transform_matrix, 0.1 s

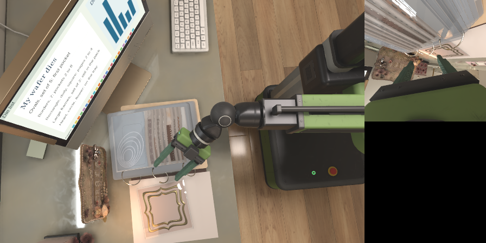R 135 -758 81, 52 -68 -52, 58 73 -36, 72. Camera 152 -705 973, -18 1 -98, 8 100 -1
matrix: -0.623 0.582 0.523 0.135 0.113 0.728 -0.676 -0.758 -0.774 -0.362 -0.519 0.081; gripper: 0.072

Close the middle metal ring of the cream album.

matrix: -0.622 0.582 0.523 0.135 0.112 0.728 -0.677 -0.758 -0.775 -0.362 -0.518 0.073
